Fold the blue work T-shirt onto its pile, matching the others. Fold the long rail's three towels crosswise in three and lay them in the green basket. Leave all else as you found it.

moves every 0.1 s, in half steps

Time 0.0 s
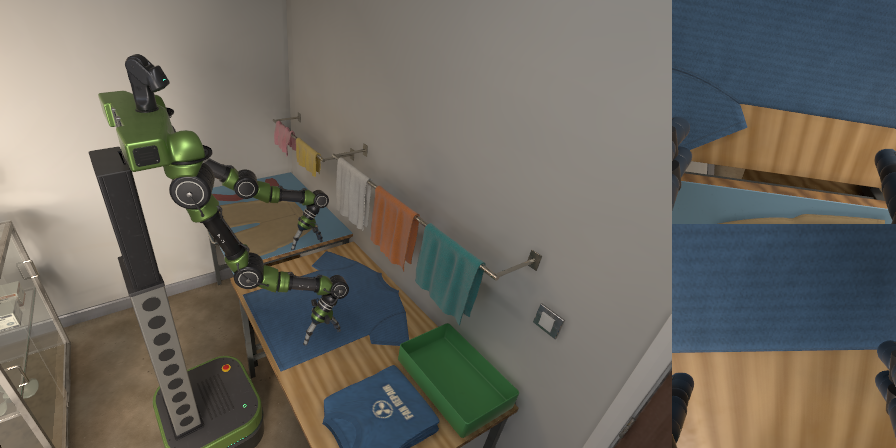C532 R498811528500600500584500555126t500425646i512574647m488574647e431727526 L476779643500600500416500445126t500575645i512426647m488426647e411695632

R497498500 L494498500
R500494500501498499500 L499496499500504497500
R504490499500496497500 L506492497500510494500
R511484498502494496500 L513490494501518489500
R516478496503492494500 L519486491501524486500
R521472497503488494500 L525484488499530484500
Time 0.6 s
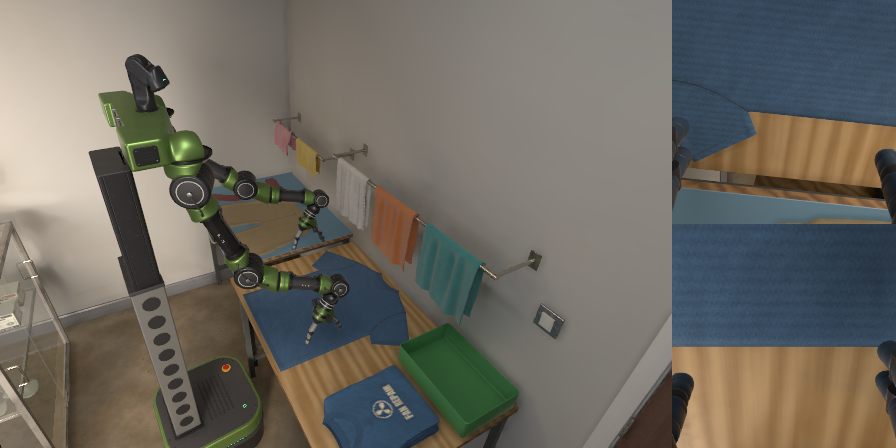C532 R500809528502600501582498557126t500425646i512574647m488574647e431727525 L478778642505600500412504453126t500575645i512426647m488426647e410697631

R524468494502486493500 L529480484499534482500
R527464494502484493500 L532476482499540482500
R529462493503484492500 L532474479501542480500
R527458491503484492500 L531470477501546480500
R526458490503484492500 L529470476502546482500
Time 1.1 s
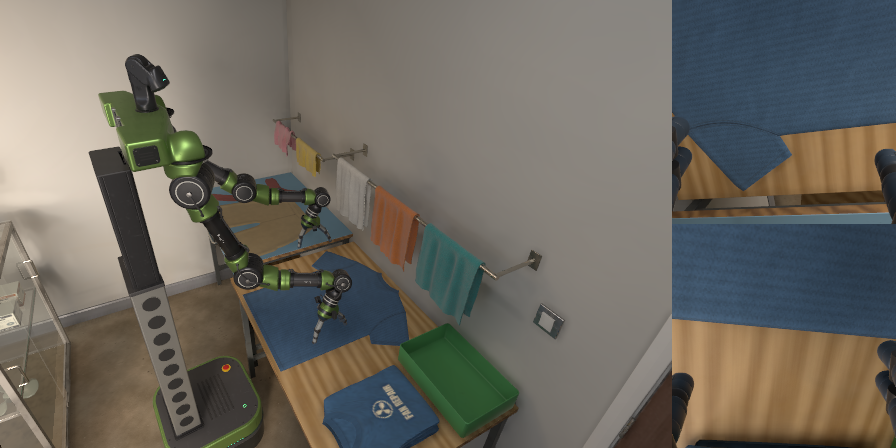C532 R506802527506600504575493566126t500425646i512574647m488574647e431727525 L486773638517598496404516479126t500575645i512426647m488426647e409698627

R524456491500484492500 L527468476501546483500
R524456491500484492500 L524468476502546485500
R523456490499484493500 L521468476503546486500
R522456488499484493500 L518466475503546486500
R520456487499484493500 L517466474503546489500
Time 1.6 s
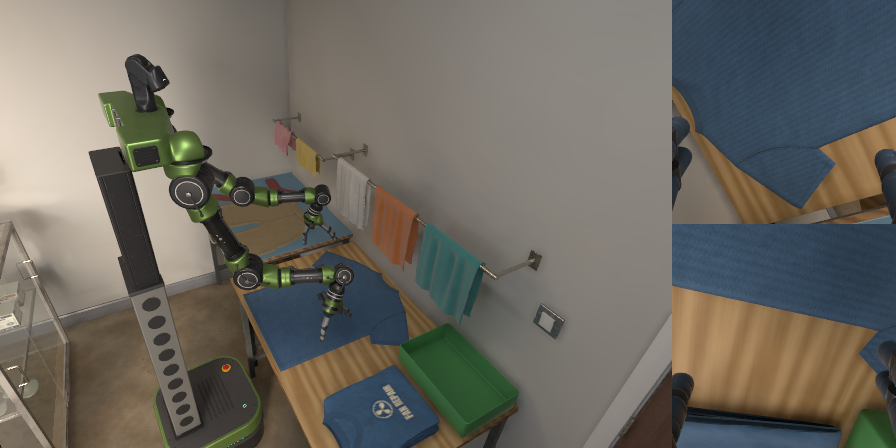C532 R512793524511599505566489574126t500425646i512574647m488574647e431727524 L492767633526596490405527513126t500575645i512426647m488426647e408700623

R519454488499484493500 L513466472503546489500
R516454488499484493500 L510466472505546490500
R516454488499484493500 L507466475506546492500
R515454487497484494500 L504464475507546493500
R513454485497484494500 L501464475507546493500
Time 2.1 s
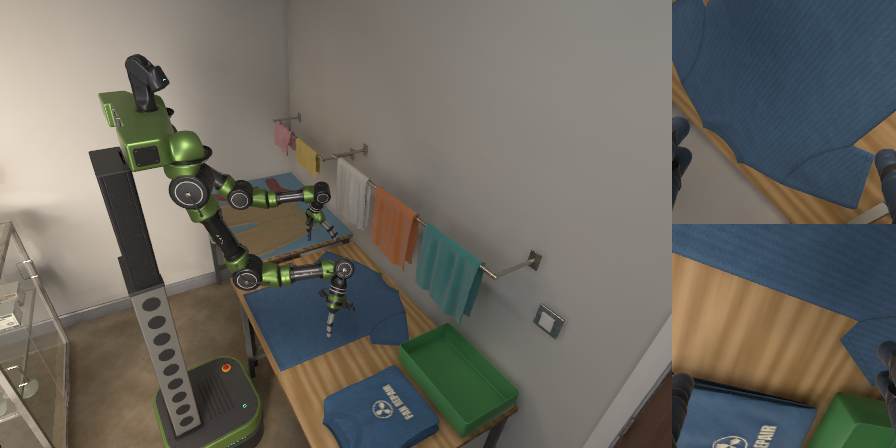C532 R516784521515599506556486582126t500425646i512574647m488574647e431728524 L495760627528595484417532545126t500575645i512426647m488426647e407702619

R511452485496484496500 L500464476509544495500
R511452485496486496500 L497464476507544496500
R508452485496486496500 L494464478509544498500
R508452482495486494500 L491464478510544499500
R506452483495486494500 L490464480511542501500
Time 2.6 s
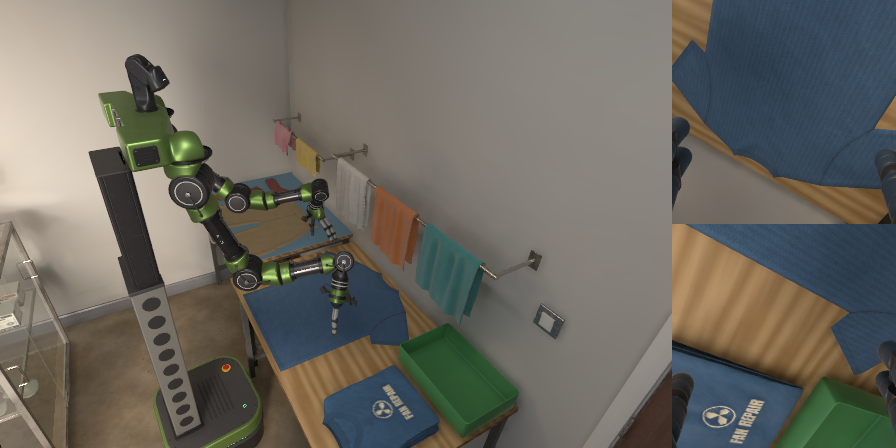C532 R519775518518598505547487587126t500425646i512574647m488574647e431728523 L495753622525595481434531569126t500575645i512426647m488426647e406704616

R505452482495486494500 L487462480511542501500
R504452483494486497500 L485462484511542501500
R502452482494486497500 L482462484513542502500
R501450483494486497500 L481464485514540503500
R499450482493488495500 L479464486514538503500
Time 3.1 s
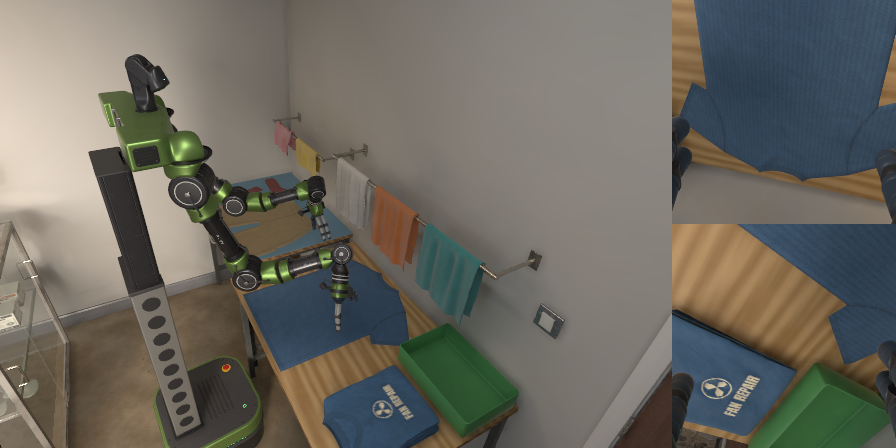C532 R521764514520598503537489592126t500425646i512574647m488574647e431728523 L492745618518597483461523589126t500575645i512426647m488426647e404706612

R497450481493488495500 L478462488514538506500
R495452480492488497500 L475460490514538506500
R495452480492488497500 L473460492515538508500
R494452478493488498500 L472462493517536506500
R492452480493490498500 L471460494518534508500
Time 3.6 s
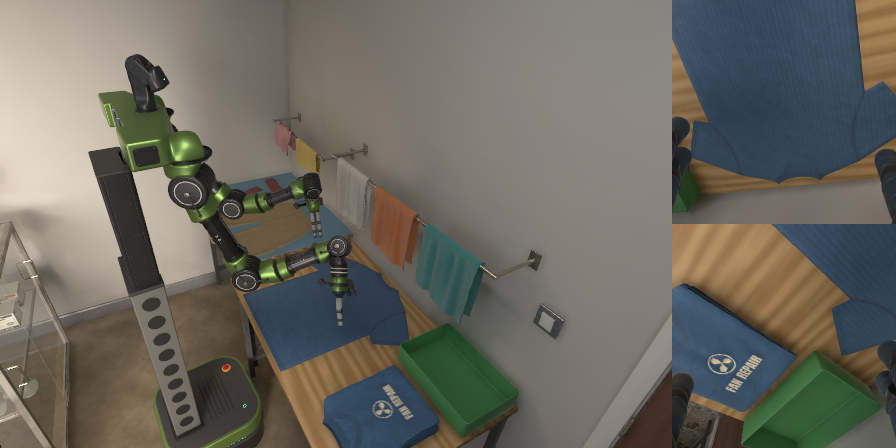C532 R520754510522597500528494596126t500425646i512574647m488574647e431728522 L487737616510599490487511599126t500575645i512426647m488426647e402708609

R491452478493490498500 L468460497517534509500
R490452480490490498500 L468458497517532509500
R487452480490490498500 L466458498518532511500
R487452480490490498500 L465458500518530511500
R485452478492490500500 L463458501519530512500
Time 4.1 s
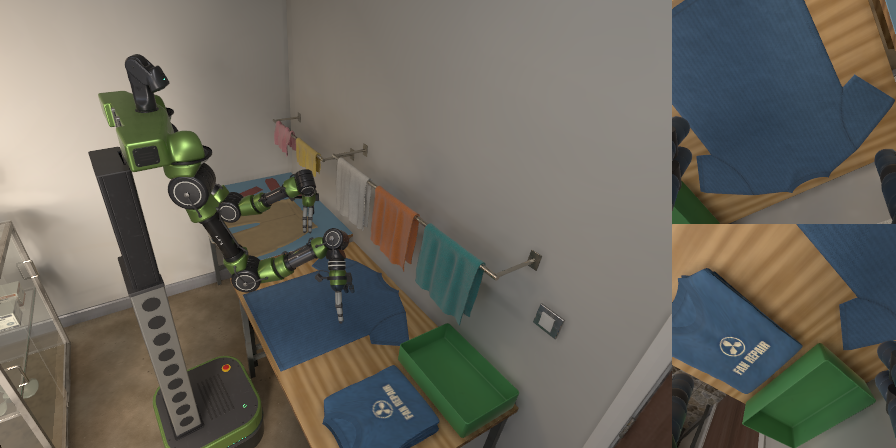C532 R519745505523597496521499598126t500425646i512574647m488574647e431728522 L481728615502600501511499599126t500575645i512426647m488426647e400710606

R484452479492490500500 L462456502519528512500
R483452478490492498500 L460456504521528514500
R481454479490492498500 L459456505519526515500
R480456478490492501500 L459456505518524514500
R480458481492494500500 L460458507518522514500
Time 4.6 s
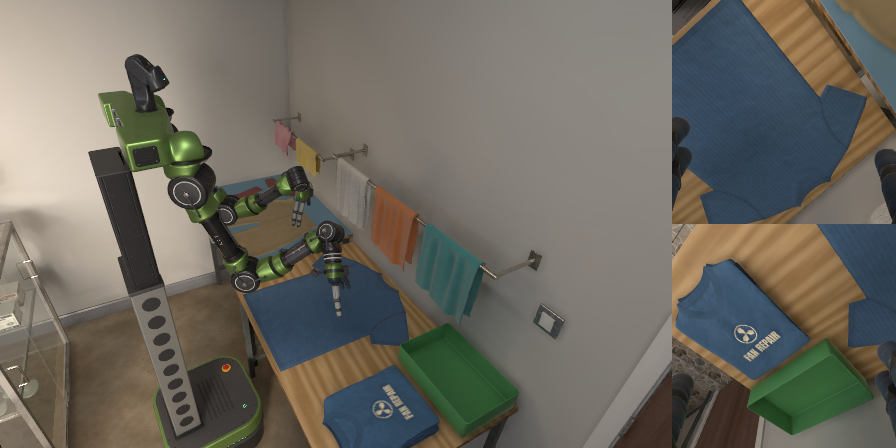C532 R516736501524597491515505599126t500425646i512574647m488574647e431728521 L474720616495599514530488595126t500575645i512426647m488426647e398711603

R482462484492494500500 L464462505516518512500
R485470487 L469468504514516509500
R486474488494496500500 L474474504511512509500
R489482491496498501500 L480482505508508506500
hold
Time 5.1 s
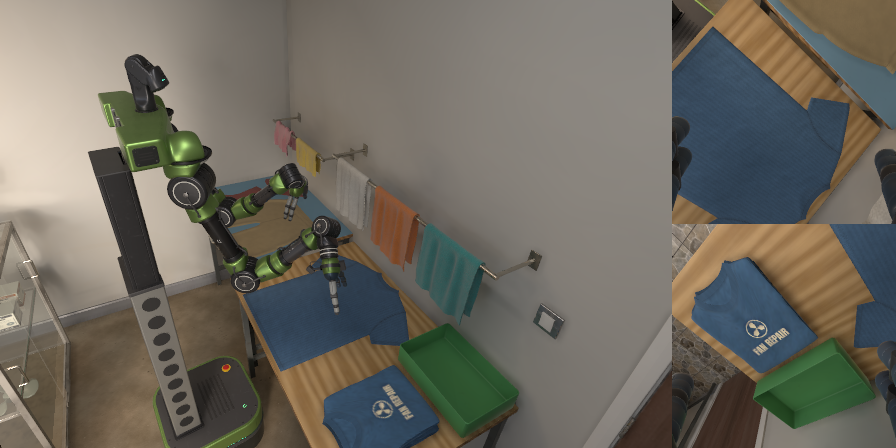C532 R513729497525596488511510599126t500425646i512574647m488574647e431728521 L468713618490596526542481589126t500575645i512426647m488426647e396712601

R494494500
hold
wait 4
R496498501 L494498500
R493496501 L493496501
hold
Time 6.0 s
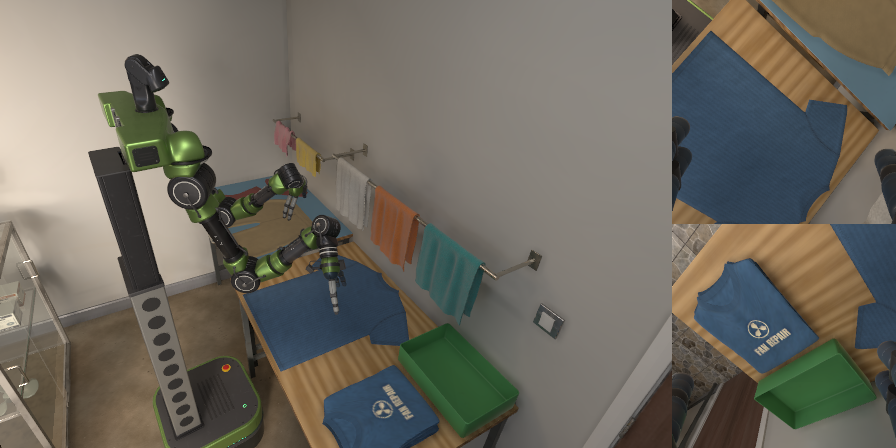C532 R513728497524596487511511599126t500425646i512574647m488574647e431728521 L467712618489596527543480588126t500575645i512426647m488426647e396713601

hold
hold
L494502500t500499500i500501500m500501500
L489516497499500499500t500497501i500502501m500502501
L482536492497498497500t500490504i500508503m500508503
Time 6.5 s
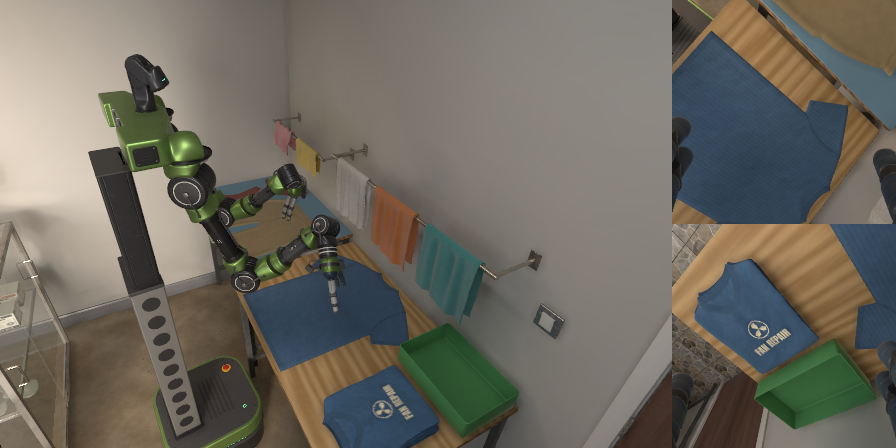C532 R512728497524596487511511599126t500425646i512574647m488574647e431728521 L466714618489596527543480588126t500574646i512427647m488427647e395713601

L472560487494496497500t500496501i500503501m500503501
L464578484493494495500t500487504i500510503m500510503
L455590484493494495500t500503497i500499498m500499498
L450598483492494494500t500501497i500500498m500500498
L444600483492492494500t500504497i500498498m500498498
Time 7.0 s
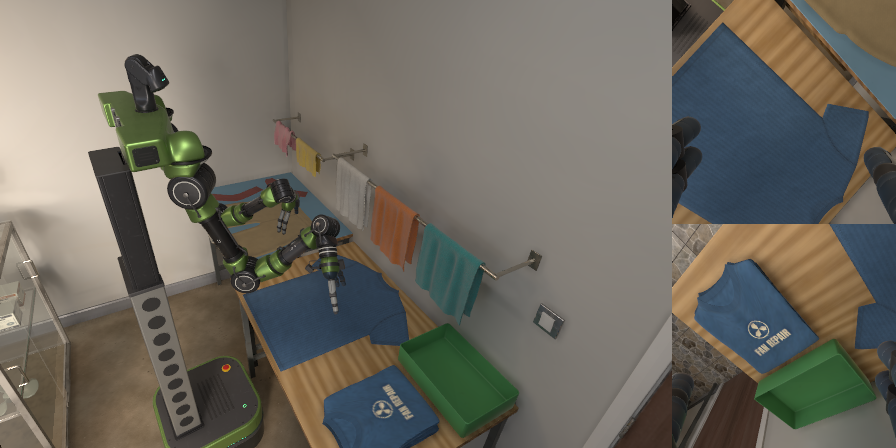C532 R512728497524596487511511599126t500425646i512574647m488574647e431728521 L459729615491597522539483590118t500568647i512433648m488433648e384721602

L439600483492490494500t500498499i500502499m500502499
L434596484492490494500t500497500i500504500m500504500
L433592485492490494500t500496500
L428590487490490495500t500496500i500504500m500504500
L425586489492490497500t500493501i500505501m500505501
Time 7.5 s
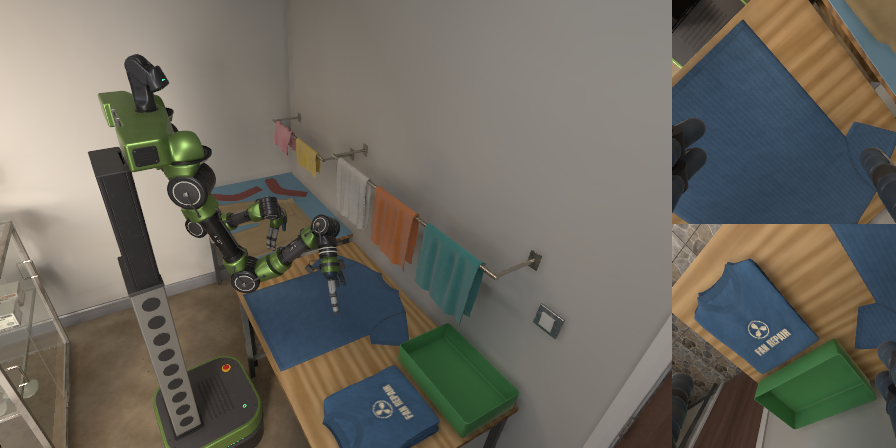C532 R512728497524596487511511599126t500425646i512574647m488574647e431728521 L445752611494599515531487594109t500563646i512437647m488437647e366729606

L423584492492490497500t500498500i500501500m500501500
L421580493493488495500t500495500i500503500m500503500
L417576495493488495500t500484501i500512501m500512501
L415572496493488495500t500497499i500502499m500502499
L412568499492488497500t500500499i500502499m500502499
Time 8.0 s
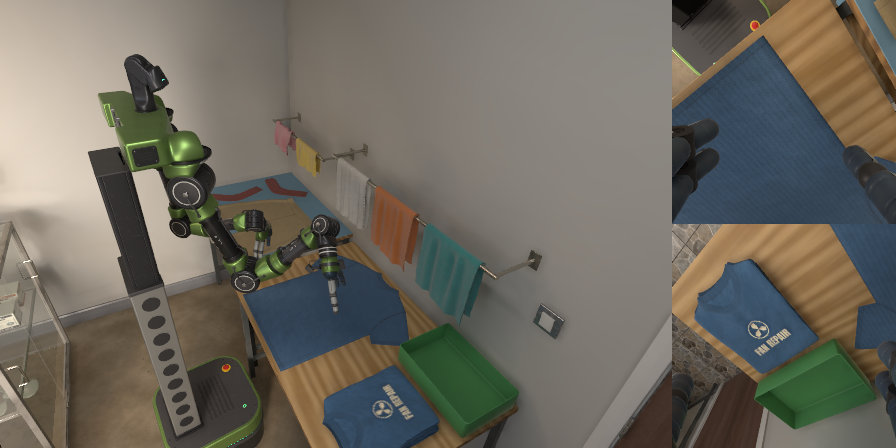C532 R512728497524596487511511599126t500425646i512574647m488574647e431728521 L430767610496599510524491597089t500551647i512446648m488446648e347733610

L411564500492486497500t500498499i500501499m500501499
L409560501493486498500t500484500i500511501m500511501
L408558503494486497500t500497500i500504500m500504500
L406552504494484497500t500496500i500504500m500504500
L403548507494484497500t500505499
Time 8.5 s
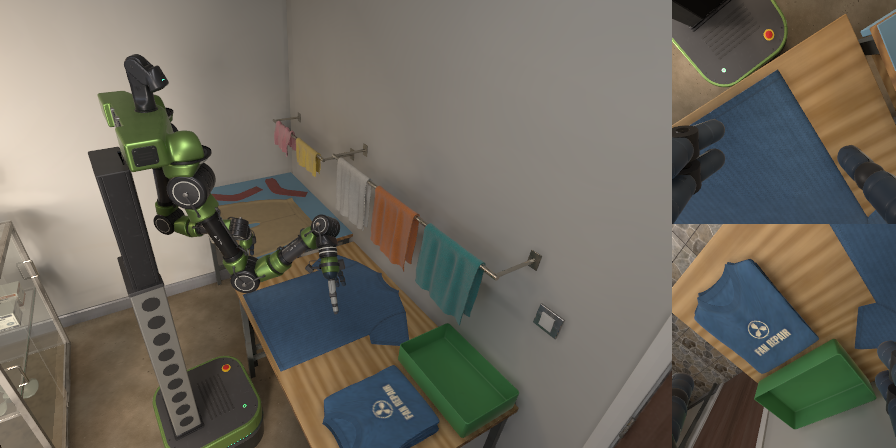C532 R512728497524596487511511599126t500425646i512574647m488574647e431728521 L409781610498600505512496599081t500548646i512450647m488450647e328733616

L403544510494484497500i500501499m500501499
L402542511496484498500t500501500i500502500m500502500
L402538514496484498500t500494500i500502500m500502500
L402532514496484498500t500497500i500503500m500503500
L402528517496482498500t500493500i500505500m500505500
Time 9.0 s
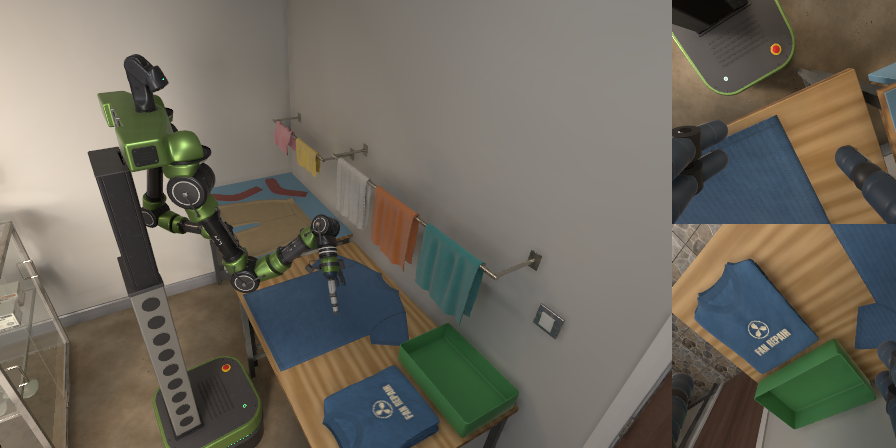C532 R512728497524596487511511599126t500425646i512574647m488574647e431728521 L389790613499600501501499600076t500546645i512453647m488453647e310729623

L402524517497482500500t500484498i500513499m500513499
L406520518497482500500t500499500i500501500m500501500
L411516518499484499500t500491499i500507499m500507499
L426510516499486499500t500506501i500499500m500499500
L440506514500488500500
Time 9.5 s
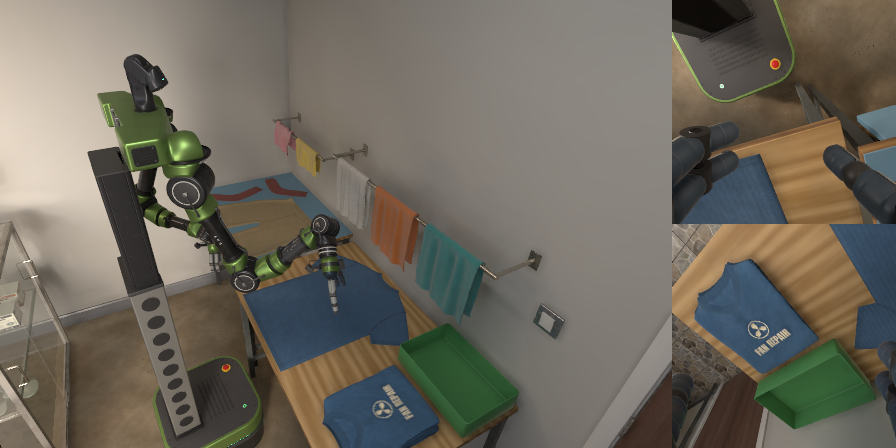C532 R512728497524596487511511599126t500425646i512574647m488574647e431728521 L371793617500600500489500599061t500538645i512460646m488460646e295722629

L463502510
hold
hold
hold
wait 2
L499502499
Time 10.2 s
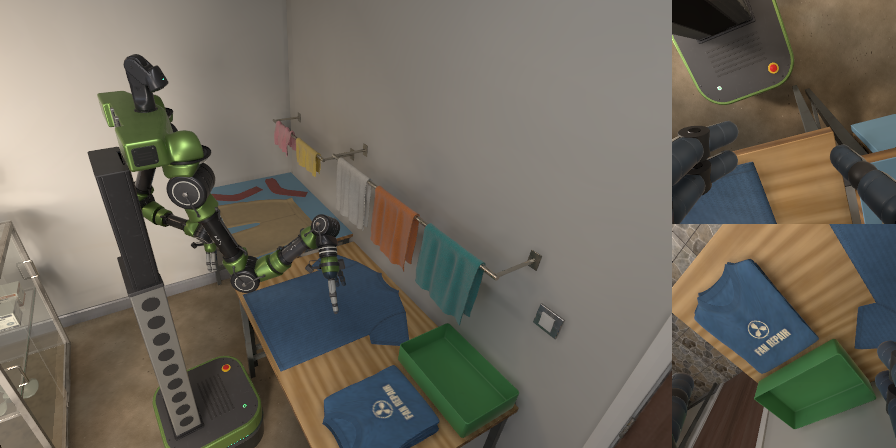C532 R512728497524596487511511599126t500425646i512574647m488574647e431728521 L368793618500600500486500599066t500542646i512459646m488459646e292720630

hold
hold
hold
B500500499
B503500493
B507499482
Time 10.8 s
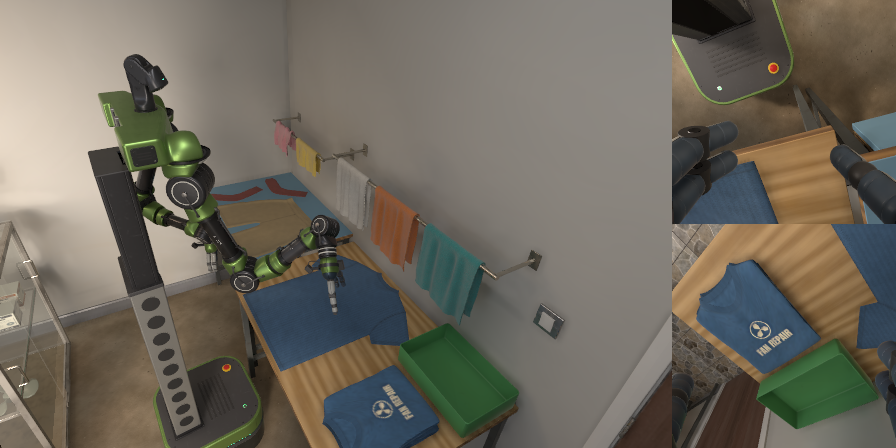C532 R511728495524596487512511599126t500425646i512574647m488574647e431728520 L369794618500600500488500599066t500542646i512459646m488459646e293720631

R500500500 B512498468
B517497456
B521496446
B525496437
B527495430
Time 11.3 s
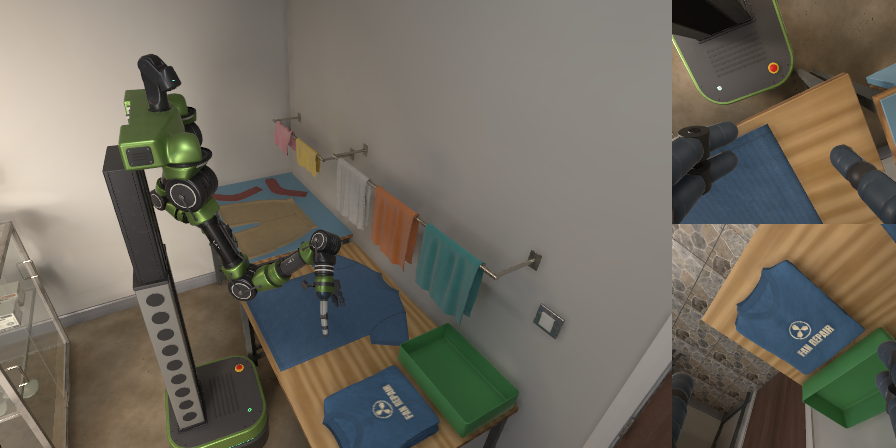C532 R507728469521596482531511594126t500425646i512574647m488574647e433728510 L391794617500600500507500600066t500542646i512459646m488459646e316720644

B528495426
B528494425
B528494427
B526495430
B524496436
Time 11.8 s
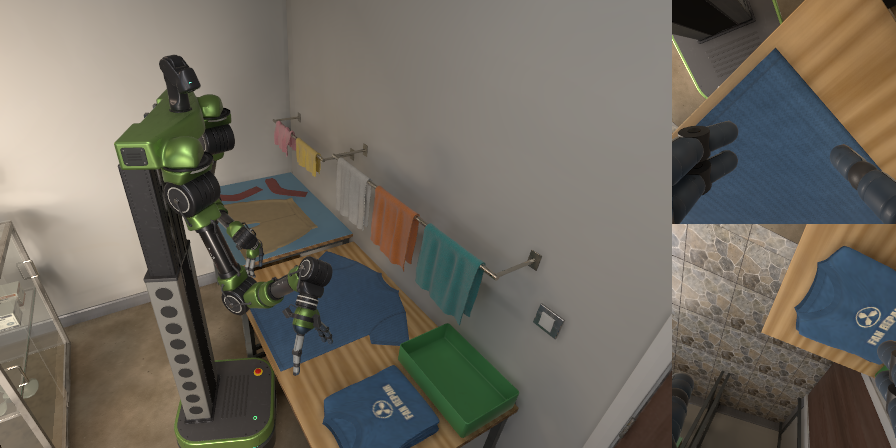C532 R492728434515596477556511582126t500425646i512574647m488574647e432728494 L421794608499600500534500594066t500542646i512459646m488459646e356720655

B521496443
B518497454
B513498465
B508499478
hold
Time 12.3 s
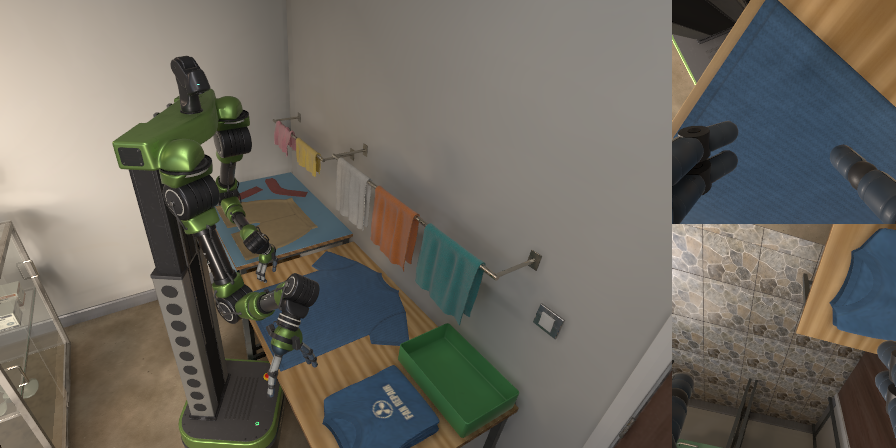C532 R481728418512596475567511574126t500425646i512574647m488574647e429728485 L435794600499600500547500588066t500542646i512459646m488459646e380720656

hold
hold
hold
hold
hold
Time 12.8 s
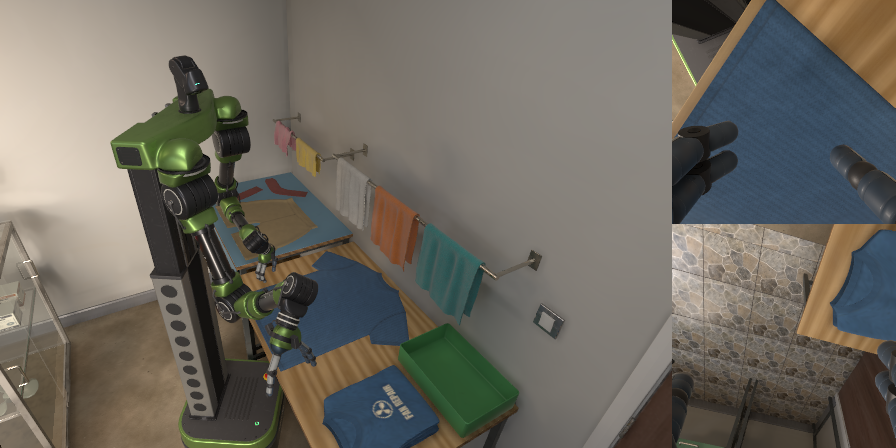C532 R481728419512596475566511574126t500425646i512574647m488574647e429728485 L434794601500600500547500588066t500542646i512459646m488459646e380720656

hold
hold
hold
hold
R512502510499500493500t500503501i500498501m500498501 L501498501t500499500
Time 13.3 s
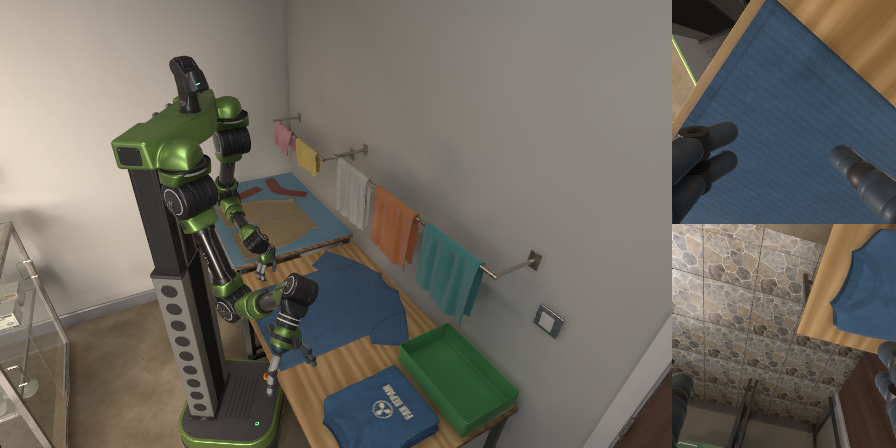C532 R481728419512596475567511574126t500425646i512574647m488574647e429728485 L434794601500600500547500588066t500542646i512459646m488459646e380720656

R532504520498500486500t500511504i500492503m500492503 L507498499499498499500i500501500m500501500
R552508534497498479500t500504501i500498501m500498501 L511498498497494500500t500496499i500503500m500503500
R566510543497498473500t500511504i500491503m500491503 L514498498497494500500t500498500i500502500m500502500
R579512558499498469500t500497497i500501498m500501498 L517496498497492500500t500495500i500504500m500504500
R589512568499498463500t500499497i500500498m500500498 L523494498497492500500t500499500i500501500m500501500
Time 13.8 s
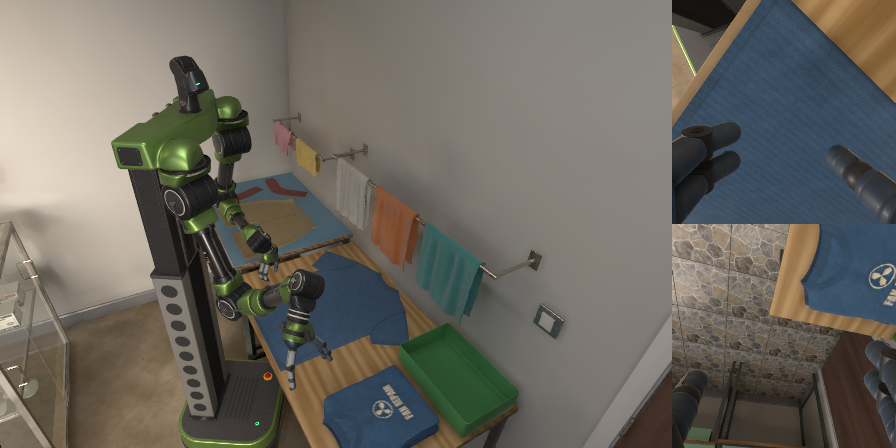C532 R495730427529592473567501574116t500433648i512567649m488567649e429728489 L438793600500600498543502590059t500538646i512462646m488462646e378721653

R592510581503500459500i500502497m500502497 L526494498497490500500t500501500
R592510586505500458500t500501499i500499499m500499499 L527494500496490498500t500501500
R588508593509502457500t500504500i500496500m500496500 L528494501496490498500
R585508599510502458500t500505500i500495500m500495500 L528492504496490498500t500499500i500501500m500501500
R579506604513502458500 L529492506496490498500
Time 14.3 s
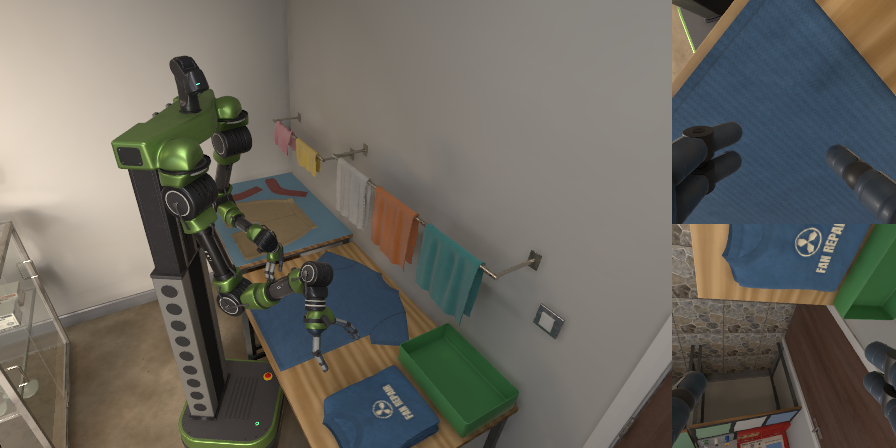C532 R515732445555580476564478573111t500436646i512564647m488564647e428730495 L444792600500600496536504593059t500539645i512462647m488462647e376723646

R571504608516502458500t500504500i500496500m500496500 L531492507496490498500
R564504612520504460500t500504501 L532492511496490498500t500495500i500503500m500503500
R558504617524506462500t500513502i500491502m500491502 L533490513497490497500t500499500i500501500m500501500
R552502620527506462500t500503500i500498500m500498500 L533490516497488497500t500494499i500504499m500504499
R545504624530508465500t500505500i500496500m500496500 L535490517497488497500t500499500i500501500m500501500
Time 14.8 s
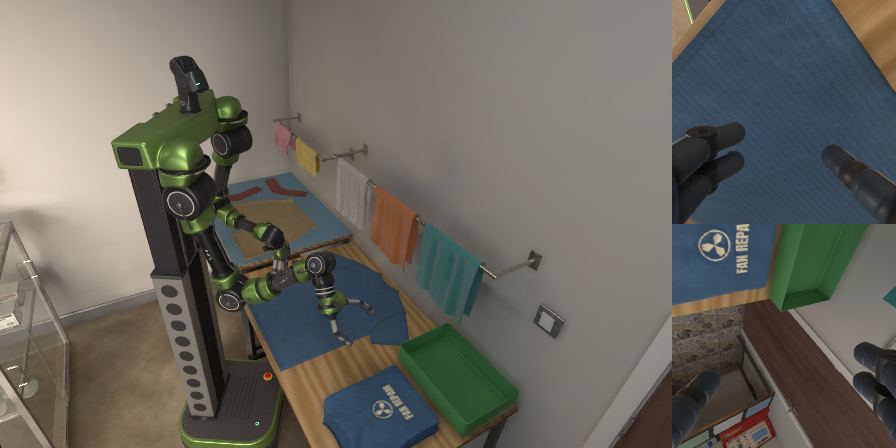C532 R530733470575564484557450565096t500444647i512558648m488558648e424731501 L451790602502600493529506595052t500535645i512465646m488465646e374725638

R536504626531508466500t500515499i500487500m500487500 L534490520497488497500t500501500
R529504627534510469500t500501499i500498499m500498499 L534490523499490499500t500501501i500500501m500500501
R518506627537512472500i500502499m500502499 L534488526500490497500t500501500
R510508626539512475500t500494499i500501499m500501499 L536488527499488496500t500499500
R501510626542512478500 L534488529499488496500t500495499i500503499m500503499
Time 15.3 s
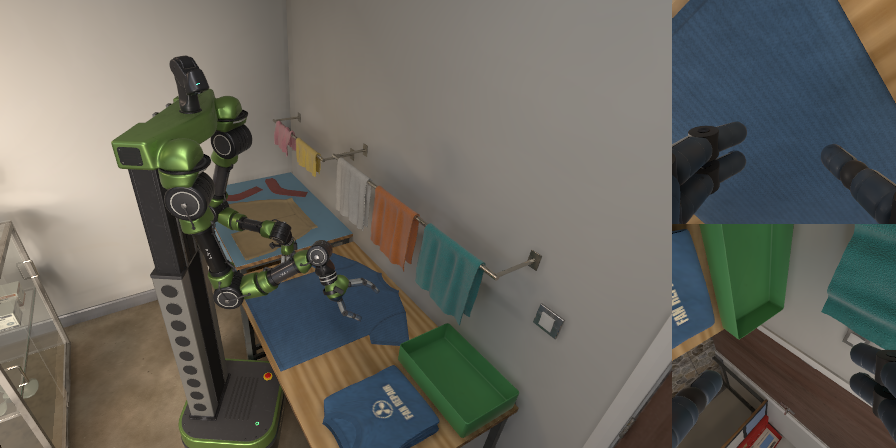C532 R536734497586550492548424544091t500446646i512554647m488554647e420732505 L459788607504600492521507597053t500535645i512465647m488465647e374727630

R494512624543514482500t500502500 L534488531499488496500t500499500i500501500m500501500
R486514621543514485500t500505500i500498500m500498500 L532488536500490497500t500496499i500504499m500504499
R480516618544516489500t500513500i500491500m500491500 L531488537500490497500t500500501i500501500m500501500
R472520615544516492500t500503500i500497500m500497500 L529486538502490496500
R464522612545516496500t500513499i500488500m500488500 L529486541502488496500
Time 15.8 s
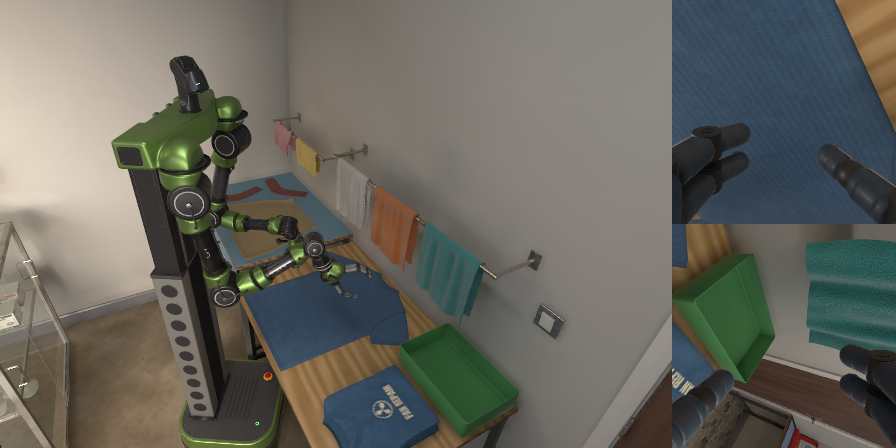C532 R533738522590543495543411512076t500454646i512547647m488547647e415733508 L466786615507599492514507599048t500533646i512468646m488468646e376728623

R455524608544516501500t500498500i500499500m500499500 L526486544502488496500i500501500m500501500
R450526605544518503500t500499500i500498500m500498500 L525486545502488496500t500499499i500500501m500500501
R443530601543518509500t500496500i500501500m500501500 L523484546502490496500i500501500m500501500
R437532598543518512500t500501500i500498500m500498500 L523484549502490496500
R430536593542518516500t500502500 L520484552502490496500t500496499i500503499m500503499
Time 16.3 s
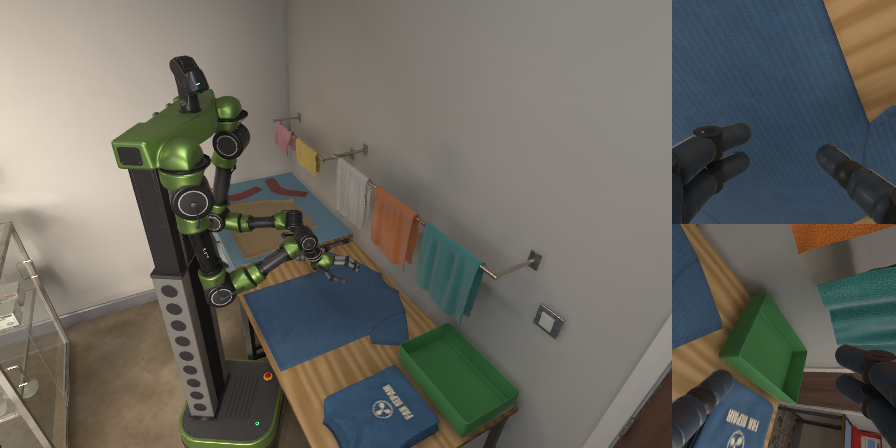C532 R522744545588548498546414478071t500455645i512544647m488544647e409733508 L472783625510599493506507600046t500532645i512469646m488469646e379730617

R425536590539520519500t500503500i500496500m500496500 L517484552503488497500t500499500i500502500m500502500
R419538587537520520500t500508500i500494500m500494500 L516484553503488497500t500495499i500504499m500504499
R413538582536520524500t500503500i500497500m500497500 L514484554504488496500t500500501i500501501m500501501
R406540578533520527500t500507500i500495500m500495500 L510484556504490496500t500496500i500503500m500503500
R403540575533520530500t500514498i500489499m500489499 L509484557504490496500t500501501i500501501m500501501
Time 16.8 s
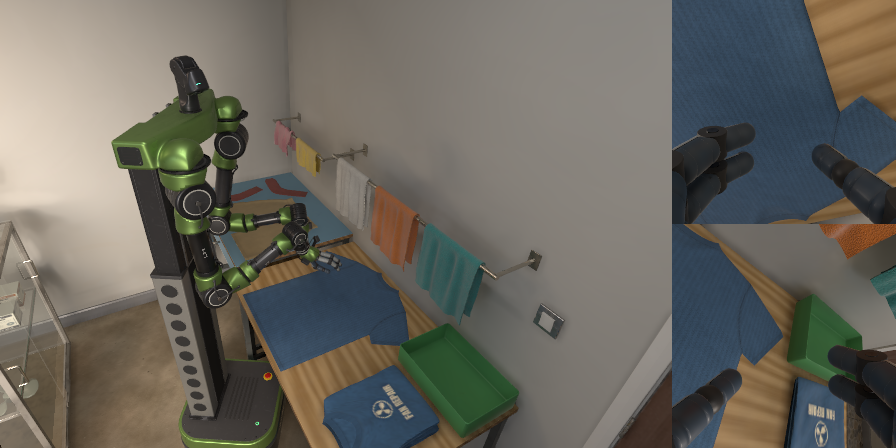C532 R505753563579562499553432450059t500462645i512538647m488538647e405734507 L476780636513599495498505600039t500528645i512472647m488472647e383731613

R396540570530520533500t500503500i500498500m500498500 L506484557504490499500
R394540564528520534500t500509499i500493499m500493499 L504484558504490499500t500500501i500501500m500501500
R390538560524518535500t500495501i500502500m500502500 L503484557504490499500t500500501
R387538554522518536500t500498500i500499500m500499500 L501482558506490497500t500499500
R383536550519518539500 L499482558506490497500
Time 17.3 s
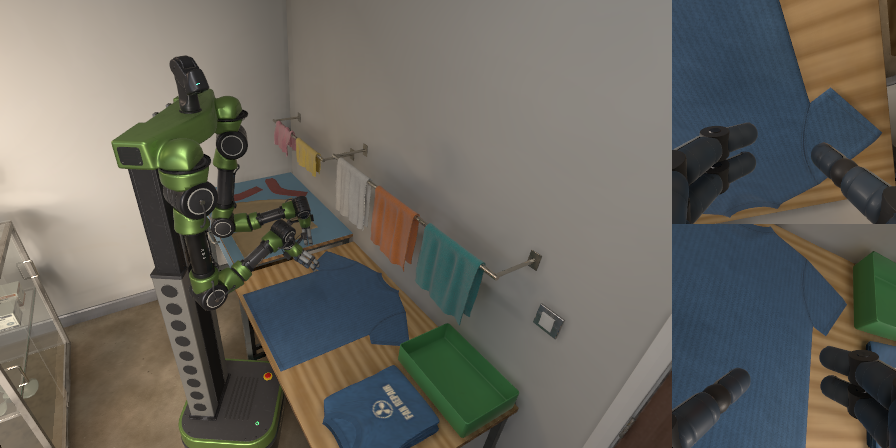C532 R484761576563577502558454432049t500467645i512533646m488533646e401734504 L478777647514599499491503600038t500528646i512473647m488473647e388732610

R380534544517518539500t500501500i500498500m500498500 L496484558504490499500t500499499i500501500m500501500
R379532540514518542500t500506499i500496500m500496500 L493484558504490499500
R377530534511518542500t500503500i500497500m500497500 L492484556504490499500t500499500
R375526529508518541500t500506499i500495499m500495499 L489482556506490497500t500496499i500503499m500503499
R373524524506518543500t500514497i500488498m500488498 L487482557504490499500t500498500i500502500m500502500
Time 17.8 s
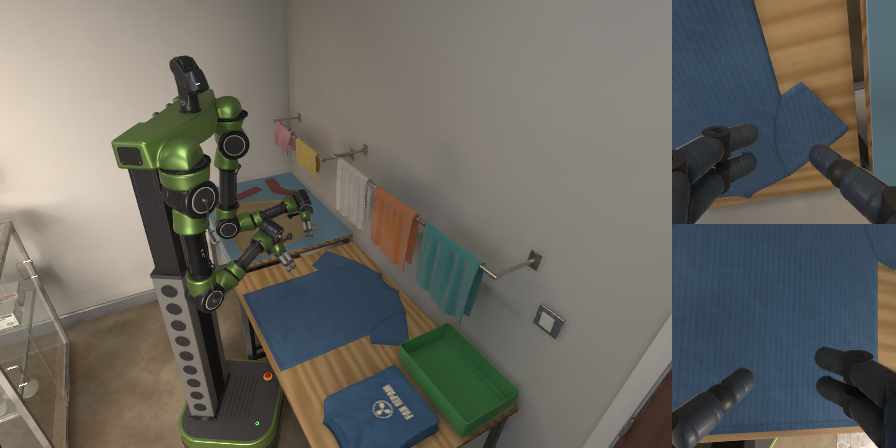C532 R456769585536593503557481420040t500471645i512529646m488529646e399734501 L476773661516599503484500599034t500526645i512475646m488475646e392733609

R373520518504516543500t500502500i500498500m500498500 L486482556506490500500t500495499i500505499m500505499
R379518513502514541500t500511498i500491499m500491499 L486484553506490500500t500501500i500499500m500499500
R413510509500510530500t500494502i500503501m500503501 L490490536i500500501m500500501
L492494518t500502501i500499501m500499501
hold
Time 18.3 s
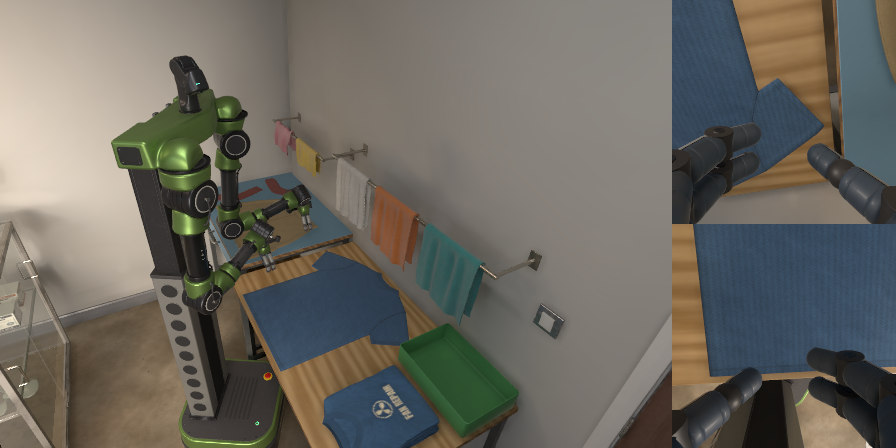C532 R437772588515599502553494415034t500474645i512525646m488525646e398734498 L475771670515599506479497598033t500526645i512475647m488475647e395733609

hold
R499500499
hold
hold
hold
R499500496 L500498497
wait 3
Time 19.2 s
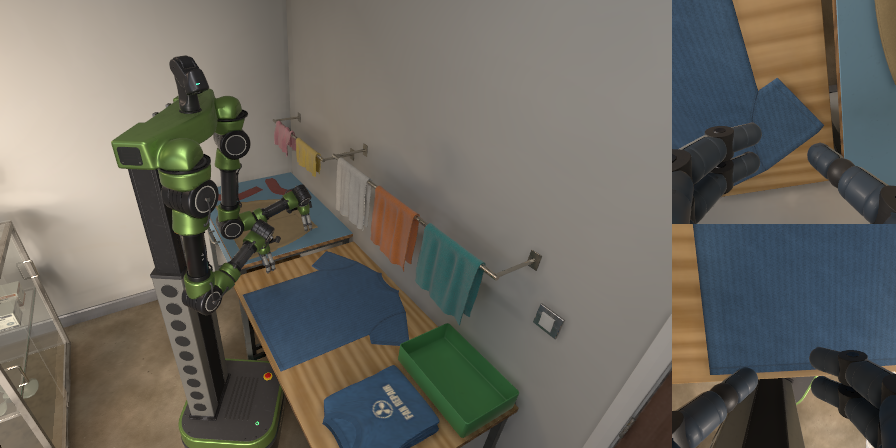C532 R437772588514599502553494415037t500472645i512526646m488526646e398734497 L475771670515599506479497598033t500526646i512476647m488476647e395733609

R499500499
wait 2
R469502499499504511500t500502500i500499500m500499500 L494494511501498499500t500499500
R441504500499508520500t500509498i500494499m500494499 L489492524501496499500i500501500m500501500
R428504501497508524500t500503500i500499500m500499500 L487490531503494500500
R433504501498508521500t500514496i500489498m500489498 L487490528
R456502499t500498501i500500501m500500501 L491492517
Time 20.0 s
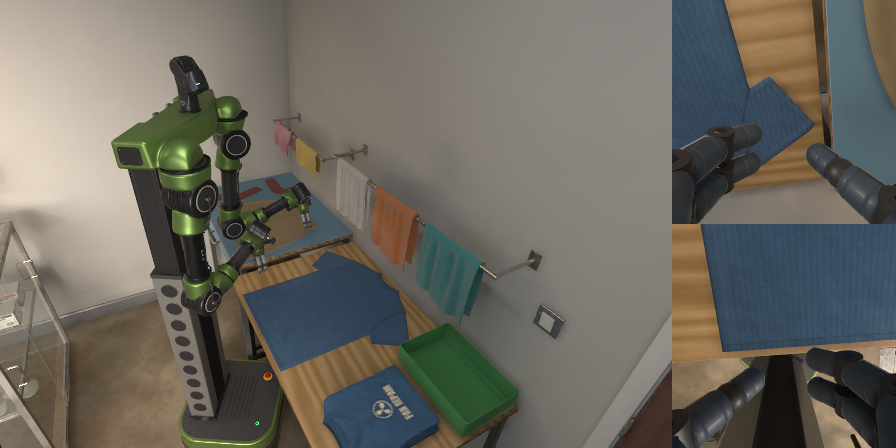C532 R427773588503600500549499413027t500479644i512523646m488523646e398733496 L473769674515599508476496597031t500525646i512476647m488476647e397733609

Rt500507498i500494499m500494499 L494496508
R492500500500500503500t500493502i500504501m500504501
Ri500503501m500503501
R499498499
hold
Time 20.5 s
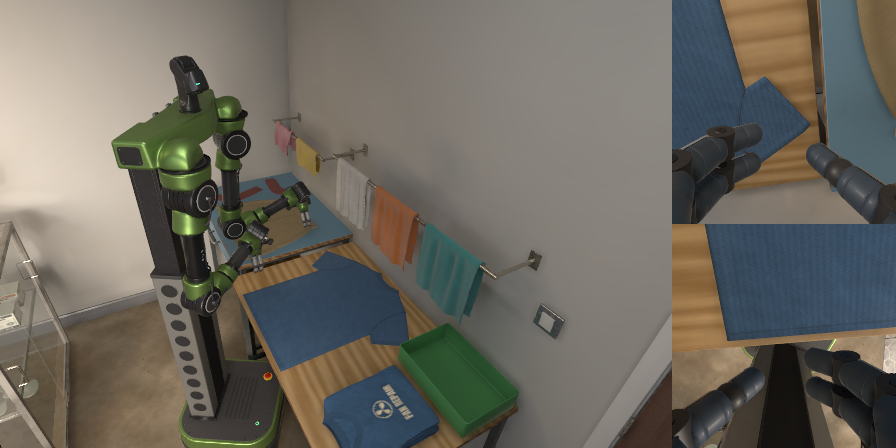C532 R424773588500600500549500413029t500476645i512523647m488523647e398733495 L473769675515599508476496597031t500525646i512477647m488477647e397733609

R499502499 L499502499
R499512499e500512500 L499510499e499512499
R499524499e500526500 L499524499e499526499
R499538499e500542500 L499538499e499542499
R499552499e500550500 L499550499e499550499
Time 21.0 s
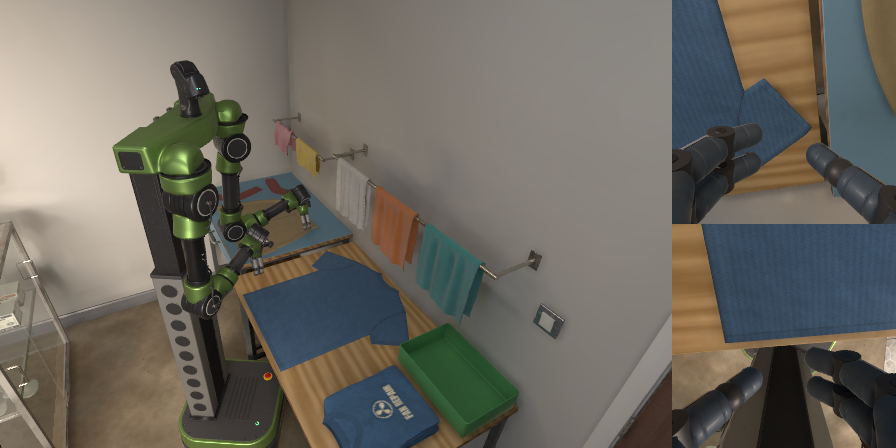C532 R424777588500600500549500413030t500476645i512523647m488523647e397737495 L473774675515599508476496597031t500525646i512477647m488477647e397737609

R499564499e499554499 L499562499e496552498
R499562499e499554499 L499562499e497554497
R499558499e500554500 L499558499e499554499
R497554500e500554500 L499552499e500554500
R497554500e500554500 L499552499e500554500
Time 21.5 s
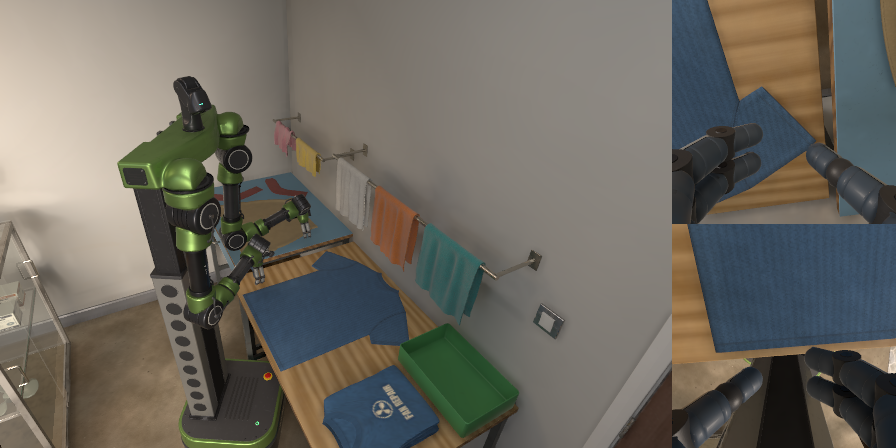C532 R424789588500600500549500413030t500476645i512523647m488523647e397748495 L473786675515599508476496597031t500525646i512477647m488477647e397748609

R499552499e500554500 L497552500e500554500
R499552499e500554500 L497552500e500554500
R499552499e500554500 L499552499e500554500
R499554499e500554500 L499552499e500554500
R499554499e500554500 L499554499e500554500
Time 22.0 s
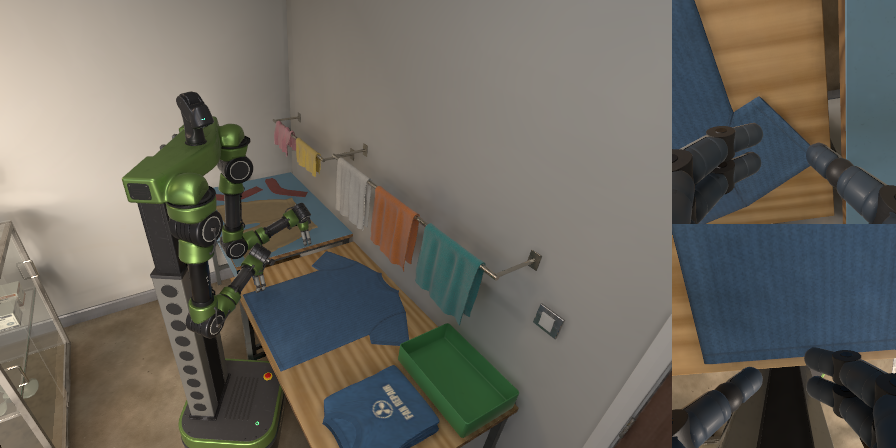C532 R424802588500600500549500413030t500476645i512523647m488523647e397759495 L473798675515599508476496597031t500525646i512477647m488477647e397759609

R499554499e500554500 L499552499e500554500
R499552499e500554500 L499550499e500554500
R499550499e500554500 L499550499e500554500
R499544499e501554501 L499544499e501554501
R497534500e503548503 L499534499e501548501
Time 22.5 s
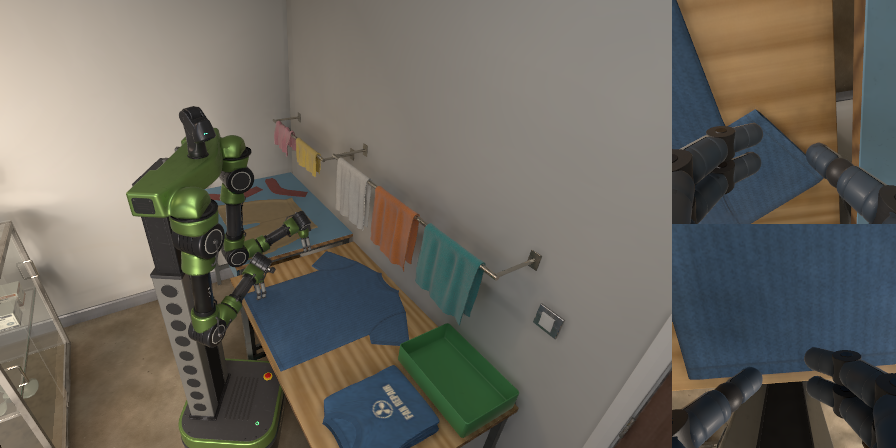C532 R424813588500600500549500413030t500476645i512523647m488523647e397771495 L473809675515599508476496597031t500525646i512477647m488477647e397771609

R497520500e503532503 Le501532501
hold
R499502499 L497502500
hold
hold
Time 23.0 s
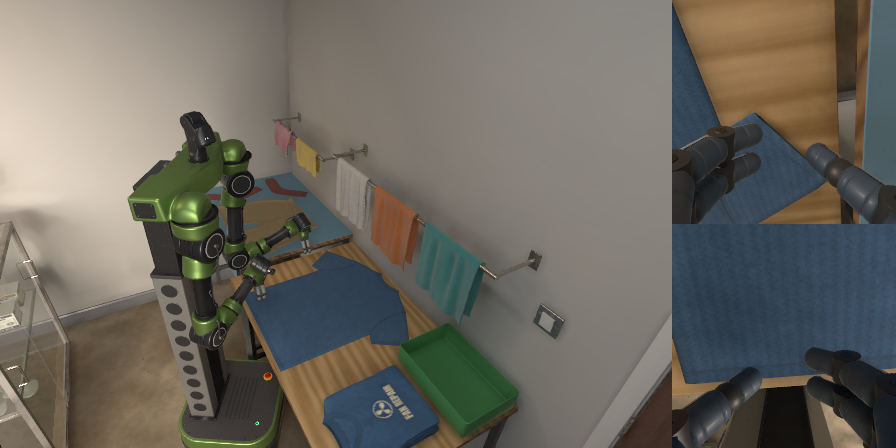C532 R424814588500600500549500413030t500476645i512523647m488523647e397775495 L473810675515599508476496597031t500525646i512477647m488477647e397775609

L499500499
hold
R499502499 L503502500
R499504499 L507506505
R496508498 L515512511499498501500
R496510498 L523518514
R494512500 L530524518498500504500
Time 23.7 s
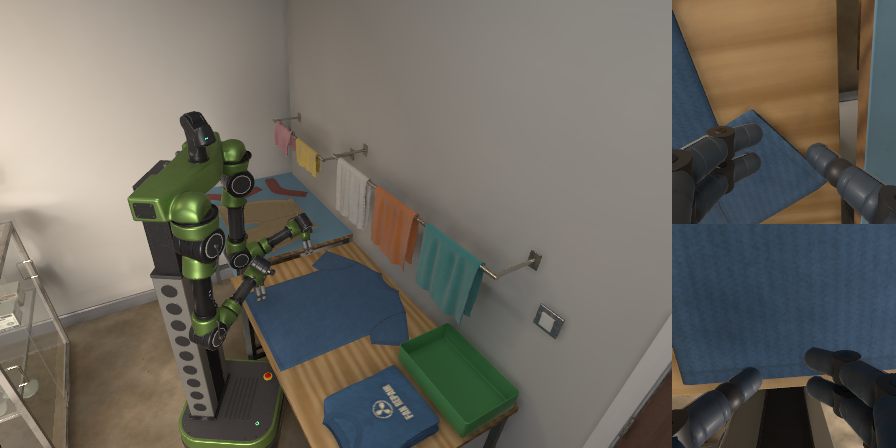C532 R424815588500600500549500413030t500476645i512523647m488523647e397775495 L474812676515599508475496597031t500525646i512477647m488477647e400775610

R494516500 L537530523498500504500
R493518501 L543532526497500506500
R492520500 L547534528497500506500
R489522502 L551534529497500508500
R486522505500502500500 L552532531497500508500
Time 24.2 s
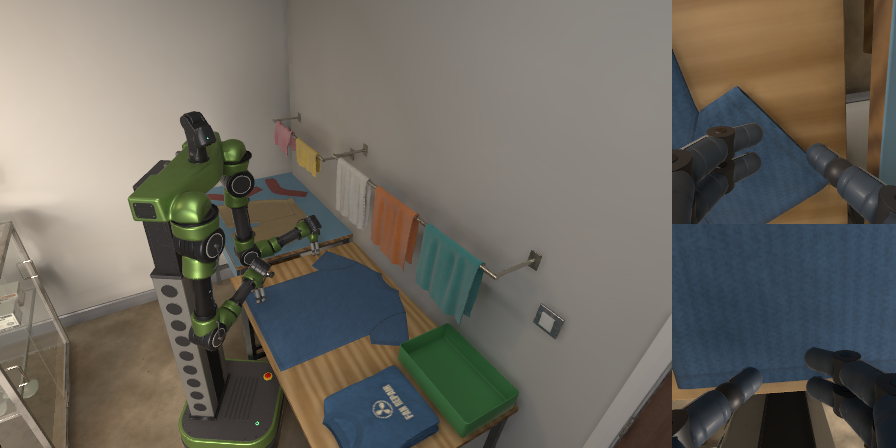C532 R422819588500600500549500413030t500476645i512523647m488523647e397775494 L484819682510599505475497597031t500525646i512477647m488477647e410775617

R481522512 L555530534497500508500
R475522520 L555526534495500507500
R469520531 L557524532497500506500
R461520541 L552520531495500507500
R458520546 L545520526497500506500
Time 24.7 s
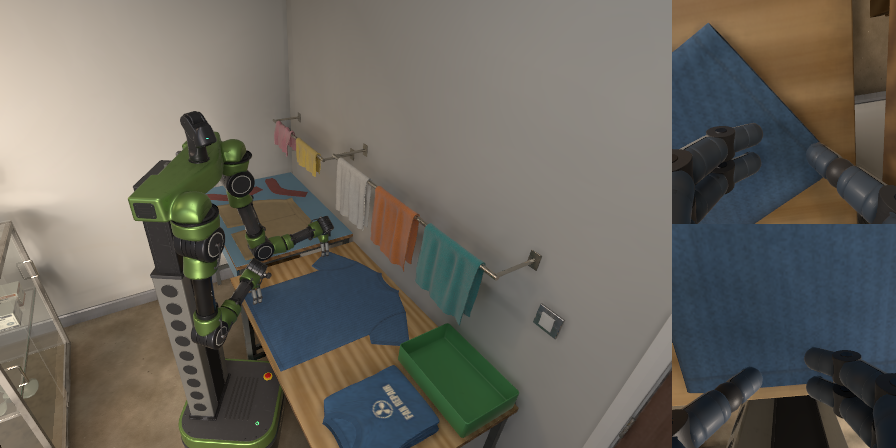C532 R417824593500600499548500412030t500476645i512523647m488523647e399775496 L496826689504600502476499597031t500525646i512477647m488477647e424773626

R458522549 L533518519497500506500
R462522548 L521516511
R468520542 L511512506500500503500
R474518537 L506508503
R479514530 L503506500499500501500
